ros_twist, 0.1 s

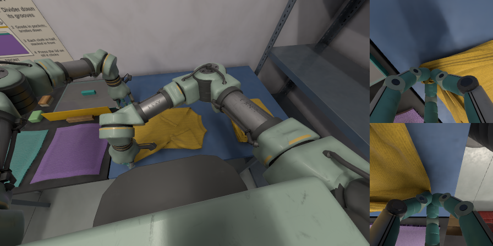R 321 165 33, 1 21 -98, -85 52 11, 0, tips 0 -7 148, 4 5 148, -7 6 148. L 616 183 34, 0 1 -100, -4 -100 -1, 2, tips 0 7 147, 9 -5 148, -9 -6 146. Base. Head -12 54. Camera 98 -13 551, 57 -12 -82, -20 -98 0

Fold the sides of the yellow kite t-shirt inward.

right_twist: {linear: {x: 0.007, y: -0.039, z: -0.021}, angular: {x: -0.12, y: 0.03, z: 0.03}}
right_gripper: {position: 0.042}
right_thumb: {thumb_x: 0.000, thumb_y: 0.000, thumb_z: 0.000}
right_index: {index_x: 0.000, index_y: 0.000, index_z: 0.000}
right_middle: {middle_x: 0.000, middle_y: 0.000, middle_z: 0.000}
left_twist: {linear: {x: -0.006, y: -0.047, z: -0.015}, angular: {x: 0.00, y: 0.00, z: 0.00}}
left_gripper: {position: 0.034}
left_thumb: {thumb_x: 0.000, thumb_y: 0.000, thumb_z: 0.000}
left_index: {index_x: 0.000, index_y: 0.000, index_z: 0.000}
left_middle: {middle_x: 0.000, middle_y: 0.000, middle_z: 0.000}
cmd_vel: {linear: {x: 0.000, y: 0.000}, angular: {z: 0.00}}
head: {pan: 0.00, tilt: 0.00}
